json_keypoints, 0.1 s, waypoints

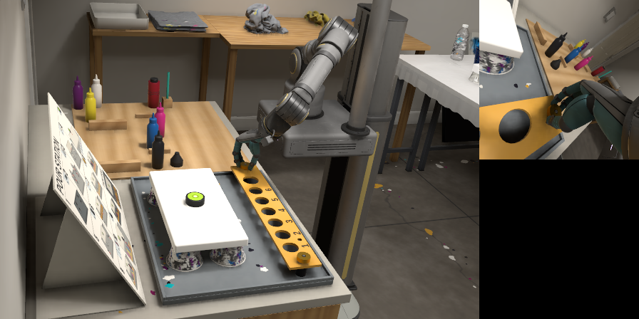R 349 357 59, 0 -1 -100, 60 -80 1, 18, tips 13 23 104, 22 52 105, 3 54 105. Base. Camera 772 1614 741, -27 -85 -45, -96 26 10
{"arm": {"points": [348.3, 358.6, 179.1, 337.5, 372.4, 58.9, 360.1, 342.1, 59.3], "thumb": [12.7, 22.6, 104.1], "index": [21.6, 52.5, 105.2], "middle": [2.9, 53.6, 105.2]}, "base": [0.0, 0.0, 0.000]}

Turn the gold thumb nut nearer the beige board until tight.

{"arm": {"points": [347.6, 358.0, 179.5, 341.3, 365.8, 59.3, 354.8, 347.2, 59.6], "thumb": [21.2, 41.5, 97.2], "index": [17.8, 38.0, 99.0], "middle": [3.8, 46.4, 102.3]}, "base": [0.0, -0.7, 0.000]}
